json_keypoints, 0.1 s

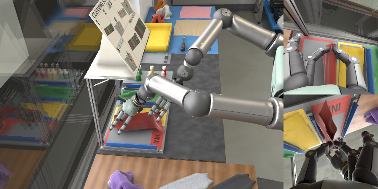R 635 108 133, 52 38 -76, -17 93 34, 0, tips 0 -3 143, 23 85 142, 0 14 147, -23 88 141. L 814 152 98, 68 1 -74, 19 -97 15, 1, tips 0 11 144, 23 -86 141, 0 -7 145, -23 -87 141. Base. Camera 257 1256 1097, 29 -76 -58, -95 -31 -7
{"right": {"points": [572.5, 62.4, 224.2, 637.1, 98.5, 129.2, 633.6, 117.0, 135.9], "thumb": [0.0, -2.8, 143.3], "index": [23.0, 84.6, 141.7], "middle": [0.0, 14.1, 147.0], "ring": [-23.0, 87.5, 140.9]}, "left": {"points": [733.1, 150.5, 186.2, 816.3, 142.2, 99.5, 812.3, 162.4, 96.3], "thumb": [0.0, 11.4, 144.0], "index": [23.0, -85.8, 141.4], "middle": [0.0, -7.1, 145.0], "ring": [-23.0, -86.7, 140.9]}, "base": [0.0, 0.0, 0.000]}

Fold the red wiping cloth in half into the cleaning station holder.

{"right": {"points": [573.0, 62.7, 224.2, 637.7, 98.7, 129.2, 634.2, 117.2, 136.0], "thumb": [0.0, -0.9, 142.6], "index": [23.0, 85.0, 141.6], "middle": [0.0, 6.5, 144.0], "ring": [-23.0, 92.3, 137.2]}, "left": {"points": [733.3, 150.5, 186.6, 816.4, 142.6, 99.9, 812.6, 161.9, 96.8], "thumb": [0.0, 9.3, 143.3], "index": [23.0, -85.2, 141.4], "middle": [0.0, -3.9, 143.8], "ring": [-23.0, -86.3, 140.2]}, "base": [0.1, 0.1, 0.000]}
